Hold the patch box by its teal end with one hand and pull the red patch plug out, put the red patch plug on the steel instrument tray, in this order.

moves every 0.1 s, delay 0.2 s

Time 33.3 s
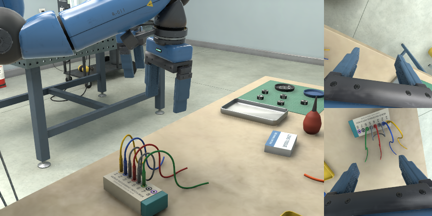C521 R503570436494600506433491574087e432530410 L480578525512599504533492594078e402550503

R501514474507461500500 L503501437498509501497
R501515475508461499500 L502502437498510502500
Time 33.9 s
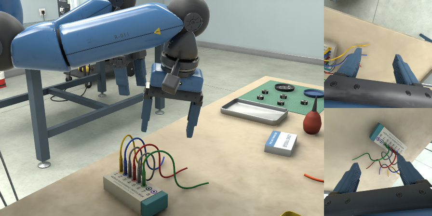C521 R503581418484598514402487483080e434530400 L482579481510599499554495584069e404550497

R498524484508471496500 L502507439500509504500
R496528491506479497500 L502508441501509504500
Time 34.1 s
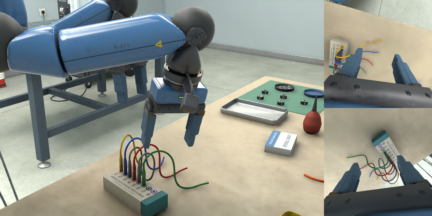C521 R504585413483597517411492455080e434530397 L483581467508600498560497580066e409549493

R494530498504487498500 L502508444501509504500
R494526503 L502506454500507503500
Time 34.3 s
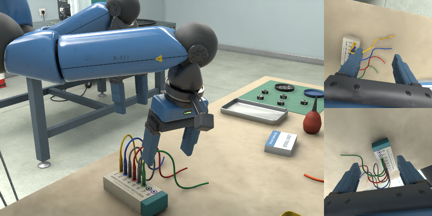C521 R503589411482596519420496441080e434530396 L483582457505600499564498577066e411548490

R495521505500499499500 L501504466500505502497
R496513504 L501502480500503501497
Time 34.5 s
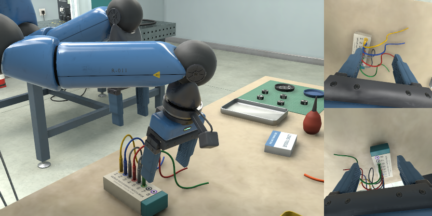C521 R502596410481596520426499432080e434530396 L483584445502600500569499572066e416546485

R498505502 L501500492
L500500498500500500497
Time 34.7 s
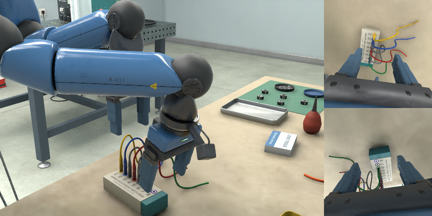C521 R501601411481596520427500432080e433530396 L483585437500600500572500569066e419544481

L500500499500500500497
hold
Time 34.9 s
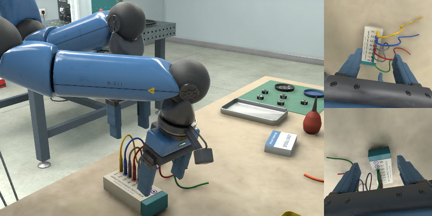C521 R500603411481596520427500432080e433531396 L484585435500600500573500569063e420544479

R500500500
hold
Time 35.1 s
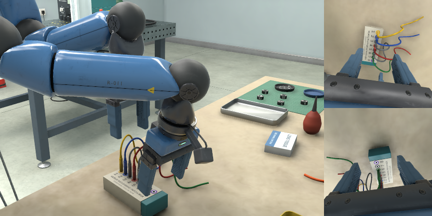C521 R501603412481596520427500432080e433531396 L484585434500600500573500569063e420544479

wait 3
R498503501 L499501500
R496508503 L499502500
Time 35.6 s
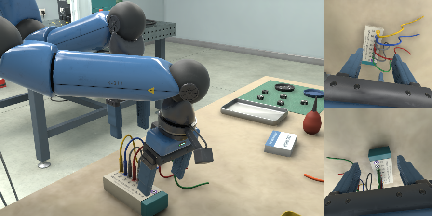C521 R501603412481596520427500432080e433531396 L484585434500600500573500569063e420544479

R493515504 L498504500
R492521504501500500490 L498506500
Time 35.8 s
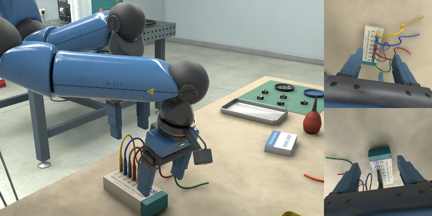C521 R500604412481596520427500432080e433531396 L484586434500600500573500569063e420544479

R493523504 L498508499
R495521503500500500500 L498507499
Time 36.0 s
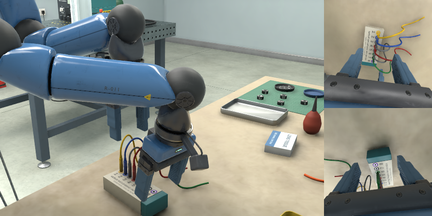C521 R498608413481596520427500432080e432531397 L483587434500600500573500569063e419544480

R498517501 L498505500
R500514500 L498503500
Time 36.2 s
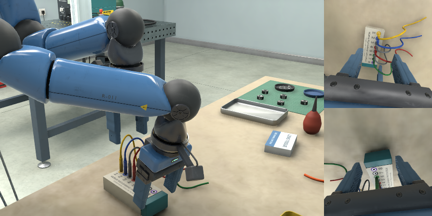C521 R497613414481596521427500432070e432531397 L483589434500600500573500569063e419544480

R500509500
R499504500
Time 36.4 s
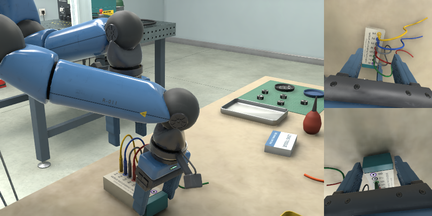C521 R497617414481596520427500432070e434530397 L482589434500600500573500569063e419544480

R500501500
hold
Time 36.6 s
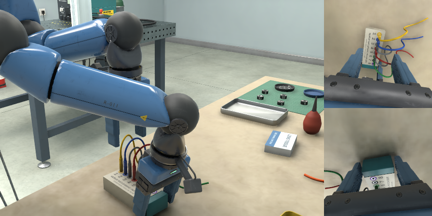C521 R497618414481596520427500432070e435529397 L482590434500600500573500569063e418544480

L500500500
R500499500500500500488
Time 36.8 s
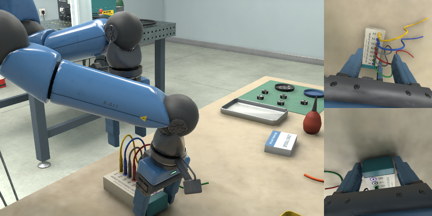C521 R497619414481596520427500432070e435529397 L482590434500600500573500569063e418544480

hold
hold
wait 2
